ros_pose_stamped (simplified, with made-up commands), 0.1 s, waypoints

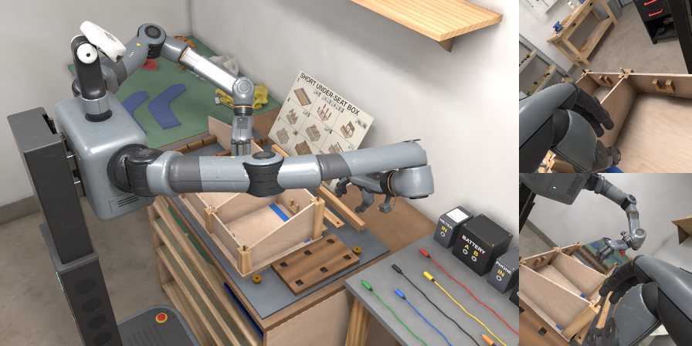R 546 -447 301, -5 31 -95, -17 93 31, 46, tips 17 16 123, 26 78 125, 6 78 125, -13 40 66. L 468 7 188, 1 -3 -100, 56 83 -2, 24, tips 17 -26 124, 25 -67 124, 6 -67 125, -14 -67 121. Base. Camera -204 -1165 1196, 42 66 -62, 84 -54 1
right_pose: {position: {x: 0.5457, y: -0.4466, z: 0.3007}, orientation: {x: 0.087, y: -0.984, z: -0.158, w: 0.009}}
right_gripper: {position: 0.0458}
right_thumb: {thumb_x: 0.0172, thumb_y: 0.0157, thumb_z: 0.1233}
right_index: {index_x: 0.0264, index_y: 0.0778, index_z: 0.1249}
right_middle: {middle_x: 0.0056, middle_y: 0.0781, middle_z: 0.1248}
right_ring: {ring_x: -0.0131, ring_y: 0.0403, ring_z: 0.0665}
left_pose: {position: {x: 0.4679, y: 0.0069, z: 0.1884}, orientation: {x: 0.291, y: 0.957, z: -0.013, w: 0.008}}
left_gripper: {position: 0.0243}
left_thumb: {thumb_x: 0.0168, thumb_y: -0.0262, thumb_z: 0.1237}
left_index: {index_x: 0.0253, index_y: -0.0667, index_z: 0.1242}
left_middle: {middle_x: 0.0056, middle_y: -0.0672, middle_z: 0.1247}
left_ring: {ring_x: -0.0144, ring_y: -0.0672, ring_z: 0.1208}
base: {forward: 0.0000, left: 0.0000, turn_left: 0.000}

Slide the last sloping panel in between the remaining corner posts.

right_pose: {position: {x: 0.5450, y: -0.4472, z: 0.3009}, orientation: {x: 0.093, y: -0.983, z: -0.158, w: 0.011}}
right_gripper: {position: 0.0466}
right_thumb: {thumb_x: 0.0171, thumb_y: 0.0159, thumb_z: 0.1233}
right_index: {index_x: 0.0266, index_y: 0.0778, index_z: 0.1249}
right_middle: {middle_x: 0.0056, middle_y: 0.0776, middle_z: 0.1248}
right_ring: {ring_x: -0.0132, ring_y: 0.0403, ring_z: 0.0666}
left_pose: {position: {x: 0.5029, y: 0.1084, z: 0.1874}, orientation: {x: 0.480, y: 0.877, z: -0.007, w: 0.002}}
left_gripper: {position: 0.0242}
left_thumb: {thumb_x: 0.0170, thumb_y: -0.0267, thumb_z: 0.1236}
left_index: {index_x: 0.0252, index_y: -0.0667, index_z: 0.1242}
left_ring: {ring_x: -0.0147, ring_y: -0.0676, ring_z: 0.1210}
